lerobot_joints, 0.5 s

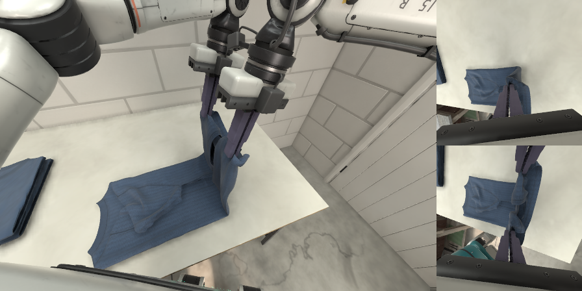R joints 112 21 -90 96 -58 84 43, 379 11 254, -13 22 -97, 53 -81 -26, 4. L joints 114 4 -108 52 115 -108 -103, 525 102 254, -14 22 -96, 53 -81 -26, 4. Torso joints 333. Base. Head 8 46. Camera 150 11 503, 69 10 -72, 14 -99 0
{"right_j1.pos": 112.2, "right_j2.pos": 20.5, "right_j3.pos": -90.2, "right_j4.pos": 96.2, "right_j5.pos": -58.2, "right_j6.pos": 84.4, "right_j7.pos": 43.4, "right_grip.pos": 3, "left_j1.pos": 114.2, "left_j2.pos": 3.6, "left_j3.pos": -108.4, "left_j4.pos": 51.5, "left_j5.pos": 115.3, "left_j6.pos": -107.6, "left_j7.pos": -102.8, "left_grip.pos": 3, "t1.pos": 332.6, "forward.pos": 0.0, "left.pos": 0.0, "turn_left.pos": 0.0, "pan.pos": 8.1, "tilt.pos": 45.8}

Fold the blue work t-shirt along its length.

{"right_j1.pos": 112.6, "right_j2.pos": 25.6, "right_j3.pos": -90.5, "right_j4.pos": 100.0, "right_j5.pos": -58.3, "right_j6.pos": 84.3, "right_j7.pos": 45.9, "right_grip.pos": 0, "left_j1.pos": 112.6, "left_j2.pos": -3.6, "left_j3.pos": -107.0, "left_j4.pos": 43.2, "left_j5.pos": 113.6, "left_j6.pos": -108.9, "left_j7.pos": -107.2, "left_grip.pos": 4, "t1.pos": 332.7, "forward.pos": 0.0, "left.pos": 0.0, "turn_left.pos": 3.2, "pan.pos": 8.1, "tilt.pos": 45.8}
